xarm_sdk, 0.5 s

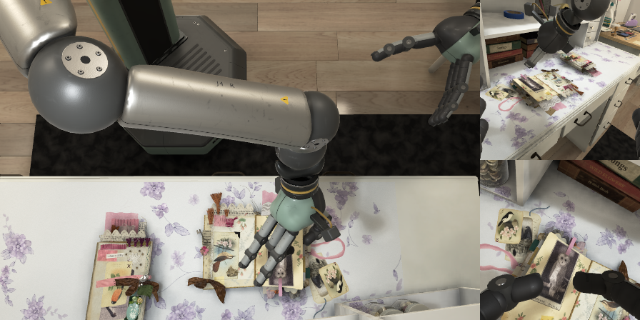R 710 -219 142, 49 -40 -78, -27 -92 30, 23, tips 0 -23 129, 23 101 130, 0 18 130, -23 101 130. L 651 110 243, -7 -98 -20, -100 5 8, 126, tips 0 76 145, 23 -74 147, 0 -74 147, -23 -74 147. Camera 653 -313 929, -17 17 -97, 71 71 0
right.set_servo_cartesian([709.6, -218.8, 141.9, 159.2, -33.9, -4.4])
right.set_gripper_position(154)
right.move_thumb(0.0, -22.7, 128.8)
right.move_index(23.0, 101.4, 130.4)
right.move_middle(0.0, 17.8, 129.6)
right.move_ring(-23.0, 101.4, 130.4)
left.set_servo_cartesian([651.0, 110.4, 243.2, 158.0, -77.7, -71.4])
left.set_gripper_position(850)
left.move_thumb(0.0, 75.8, 144.9)
left.move_index(23.0, -74.1, 146.5)
left.move_middle(0.0, -74.1, 146.5)
left.move_ring(-23.0, -74.1, 146.5)

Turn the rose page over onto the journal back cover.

right.set_servo_cartesian([731.2, -213.6, 97.9, 155.7, -33.9, -4.5])
right.set_gripper_position(162)
right.move_thumb(0.0, -22.6, 129.0)
right.move_index(23.0, 103.3, 128.4)
right.move_middle(0.0, 20.0, 130.5)
right.move_ring(-23.0, 103.3, 128.4)
left.set_servo_cartesian([650.9, 110.1, 243.3, 157.8, -77.7, -71.2])
